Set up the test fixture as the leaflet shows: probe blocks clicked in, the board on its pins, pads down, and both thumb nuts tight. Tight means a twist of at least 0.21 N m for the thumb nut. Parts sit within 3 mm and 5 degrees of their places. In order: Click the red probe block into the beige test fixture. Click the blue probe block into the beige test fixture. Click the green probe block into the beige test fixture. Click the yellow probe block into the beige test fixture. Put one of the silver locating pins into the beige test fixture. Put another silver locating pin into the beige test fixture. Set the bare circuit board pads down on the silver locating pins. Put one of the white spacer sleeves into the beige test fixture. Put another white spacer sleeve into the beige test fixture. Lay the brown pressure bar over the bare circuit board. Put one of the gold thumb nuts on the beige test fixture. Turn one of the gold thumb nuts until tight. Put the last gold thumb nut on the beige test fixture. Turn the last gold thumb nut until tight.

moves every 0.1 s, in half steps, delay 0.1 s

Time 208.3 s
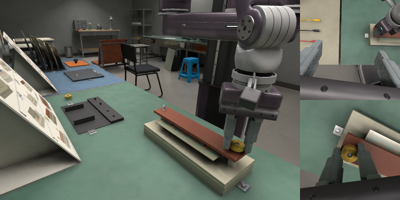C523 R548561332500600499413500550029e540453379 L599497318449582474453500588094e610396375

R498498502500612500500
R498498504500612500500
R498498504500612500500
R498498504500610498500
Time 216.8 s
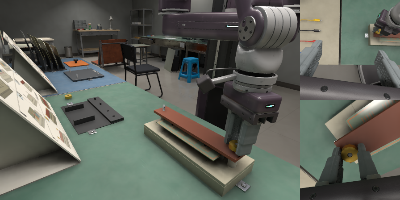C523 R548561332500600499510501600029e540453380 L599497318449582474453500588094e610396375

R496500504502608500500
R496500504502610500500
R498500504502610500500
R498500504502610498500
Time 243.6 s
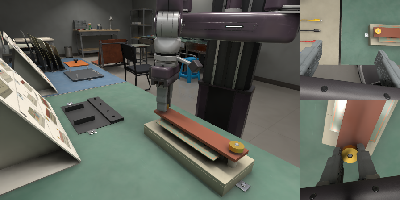C523 R514561380500600500429500429027e517436397 L599497318449582474453500588094e610396374

R498498504500610500500
R498498504500608500500
R498498502500606500500e497496486 Le500502500
R498498502500582500500e493492460 Le500504500
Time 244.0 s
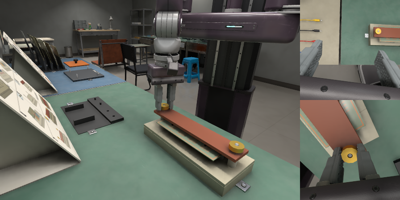C523 R514561380500600500400500492027e516436395 L599497318449582474453500588094e610396374

R498498504500558500500
R498498504500544500500
R498498504500542500500
R498498504500542500500
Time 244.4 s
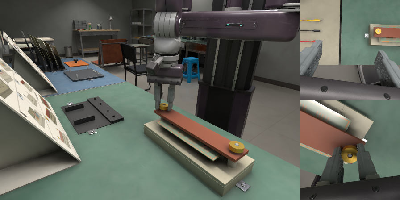C523 R514561380500600500408500539027e515434390 L599497318449582474453499588094e610396375

R498498504500562500500
R498498504500588500500
R498498504500572500500
R498498504500532500500
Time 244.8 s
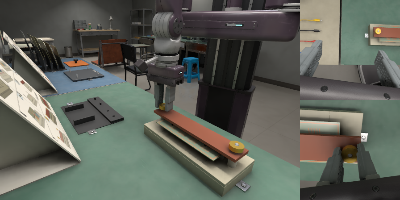C523 R513561380500600500436500576027e515434389 L599497318449582474453500588094e610396375

hold
hold
R500498502500476500514
R500498502500452500500
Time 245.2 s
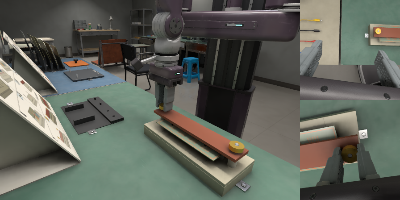C523 R513561380500600500440500580027e515434389 L599497318449582474453500588094e610396375

R500498504500424500500
R500500504500404500500
R500500502500396500500
R498498502500394500500
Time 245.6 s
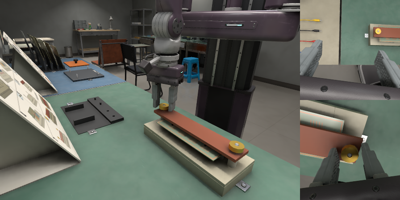C523 R514561380500600500405500532041e515434389 L599497318449582474453500588094e610396374

R498498502498394500500
R498498504500396500500
R500498502500396500500
R500500502500394500500
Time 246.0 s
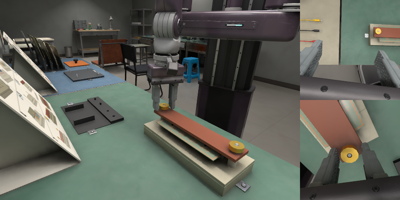C523 R513561380500600500416500446041e515434389 L599497318449582474453500588094e610396374

R500500502500396500500
R498498502500396500500e501502514 Le500502500
R498498502500394500500e504502522 Le500500500
R500498504500394500500e501500516
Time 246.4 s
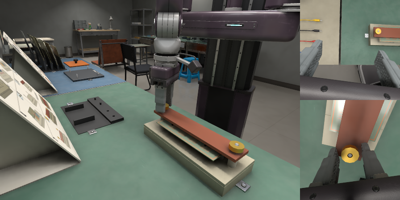C523 R513561380500600500480500402041e516435391 L599497318449582474453499588094e610396375

R500498504500394498500e500498506
R500498502500394498500e498498500
R498498500500396500500
R498500502500396500500e500502496
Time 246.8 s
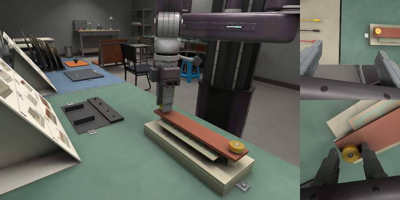C523 R514561380500600500547500412041e516435391 L599497318449582474453500588094e610396374

R500500504502392500500
R500498502500392500500
R498498502500394500500
R498498502500396500500
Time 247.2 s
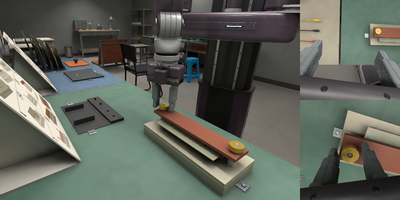C523 R514561380500600500596500473041e516434390 L599497318449582474453500588094e610396374

R500500502500396500500
R500500502500394500500
R500498502500396500500
R498498502500396500500
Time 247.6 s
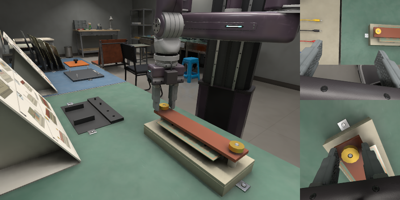C523 R514561380500600500582500558041e516434389 L599497318449582474453500588094e610396374

R498498502500396500500
R500498502500394500500
R500498502500396500500
R500500502500404500500
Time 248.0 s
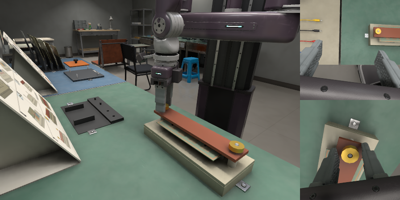C523 R514561380500600500516500599041e515434389 L599497318449582474453500588094e610396374

R498500502498440500500
R498498502498478500500
hold
hold
